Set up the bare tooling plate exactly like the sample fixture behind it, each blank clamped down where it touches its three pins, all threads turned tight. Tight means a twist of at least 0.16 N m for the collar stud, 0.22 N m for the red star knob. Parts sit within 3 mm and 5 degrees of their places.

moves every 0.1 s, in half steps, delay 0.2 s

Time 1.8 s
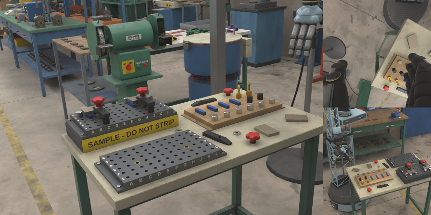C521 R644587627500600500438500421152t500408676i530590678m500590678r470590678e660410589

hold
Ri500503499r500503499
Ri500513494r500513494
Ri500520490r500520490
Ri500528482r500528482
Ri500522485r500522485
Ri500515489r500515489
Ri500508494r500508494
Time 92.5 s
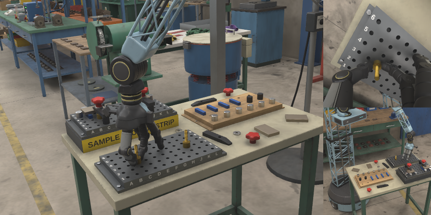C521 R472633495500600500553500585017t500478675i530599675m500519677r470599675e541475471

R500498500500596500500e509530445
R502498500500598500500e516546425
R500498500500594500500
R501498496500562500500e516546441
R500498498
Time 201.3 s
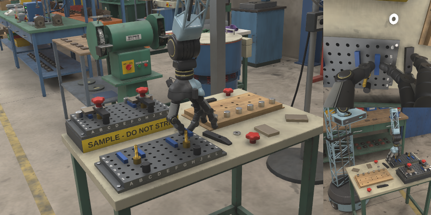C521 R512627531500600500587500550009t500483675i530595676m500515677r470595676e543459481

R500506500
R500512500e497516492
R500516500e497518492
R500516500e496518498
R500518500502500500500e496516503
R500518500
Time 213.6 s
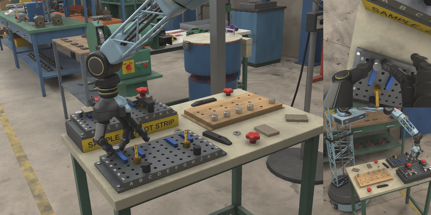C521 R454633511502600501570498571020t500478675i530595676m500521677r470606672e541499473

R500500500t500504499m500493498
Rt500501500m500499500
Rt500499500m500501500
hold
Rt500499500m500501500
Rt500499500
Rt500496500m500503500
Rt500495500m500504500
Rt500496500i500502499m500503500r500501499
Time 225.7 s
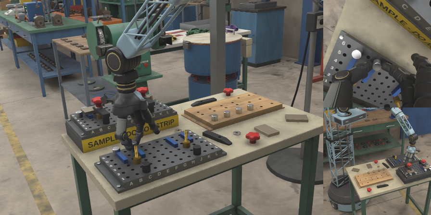C521 R467632519502600501549498587019t500477675i530596676m500520677r470603673e541488471

hold
R500490500
R500478500
R500468500
R502470500
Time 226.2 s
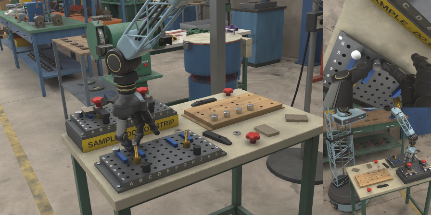C521 R467632519502600501549498587019t500477675i530596676m500520677r470603673e541488471

R502482500
hold
hold
hold
R500498500
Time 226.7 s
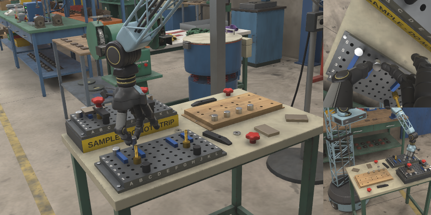C521 R468627519502600501549498587019t500477675i530596676m500520677r470603673e541483470

hold
R498498500
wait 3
R502504500
R502512500502500498500
R502516500
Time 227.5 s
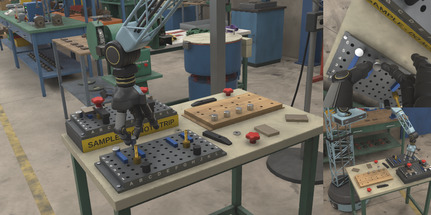C521 R467627519502600501549498587019t500477675i530596676m500520677r470603673e541484470

R500516500
R500518500
R502522500
hold
R500504500
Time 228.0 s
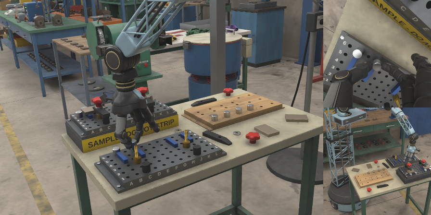C521 R467630519503600502549497587019t500477675i530596676m500520677r470603673e541487471

hold
hold
Rt500507498i500499500m500490497r500504498
Rt500502499m500497499r500501499
Rt500499500i500501500m500501500r500499500
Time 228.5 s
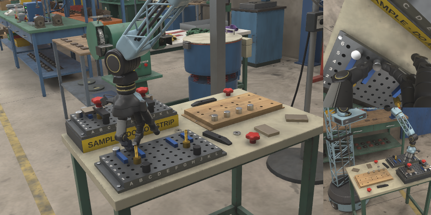C521 R467632519502600502549497587019t500477675i530596676m500520677r470603673e541489471

Ri500501500r500499501
Rt500499500
Rt500499500m500501500
Rt500496500i500503498m500503500r500502499
Rt500495500m500504500
Rt500496500i500505497r500503498
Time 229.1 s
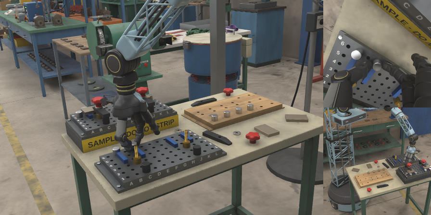C521 R467632519502600502549497587024t500476675i530597676m500522677r470604673e541489471

Ri500515492m500503500r500510493
R500496502i500518489r500512491
R500480502i500516489r500509493e501488494
R504464502t500499501i500511491r500511491
R519452510i500509492r500510491
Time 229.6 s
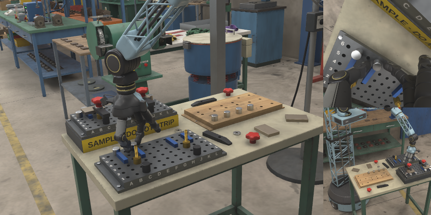C521 R467632519502600502549497587032t500471675i530611668m500527677r470612668e541489471

R539450525500498500500i500510492m500501501r500511491
R567456547498494500500r500509492e505426509
R593468564498492500500r500508493e505424523
R607478576500492500500i500505496r500504496e505426539
R609482576500492500500r500503497e505430553
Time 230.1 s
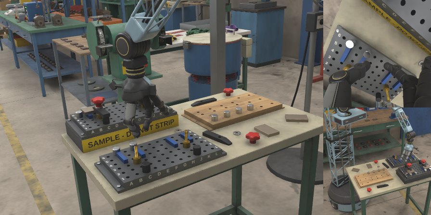C521 R475621524502600502547497588034t500470676i530620661m500528678r470621660e541475470

R611488577500492498500i500502498r500501499e505444559
R611494577498492498500e506452567
R611500577500492498500
R611502577500494500500
R611504577500494500500
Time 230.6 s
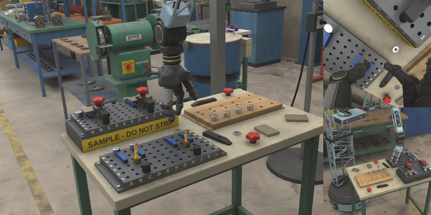C521 R506618545501600501540499592035t500470676i530625657m500528678r470625656e543458484

R611504577498492500500e519468605
R611508577498492498500
R611510575500492498500
R607510574500492500500
R605510574498494500500e538488614
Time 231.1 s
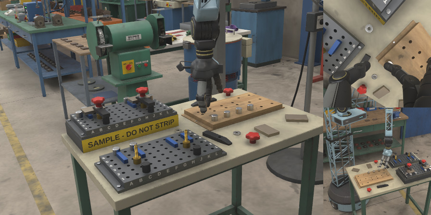C521 R535619565501600501533499594034t500470676i530625657m500528678r470625656e547448511

R606516572498494500500e539500606
R601520565500494500500e546506611
R582522553500494500500e544506596
R557520540
R530516520500498500500
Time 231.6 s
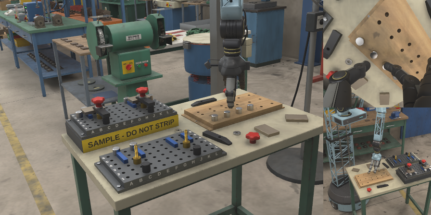C521 R559623582500600500527500596034t500470676i530625657m500528678r470625656e558445542

R511508507
R504502502
hold
hold
hold
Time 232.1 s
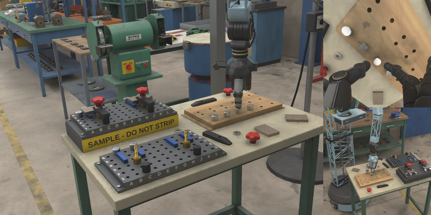C521 R567626587500600500526500597034t500470676i530625657m500528678r470625656e564447553

R500518500
R500534500
R500538500
R500528500
R500516498
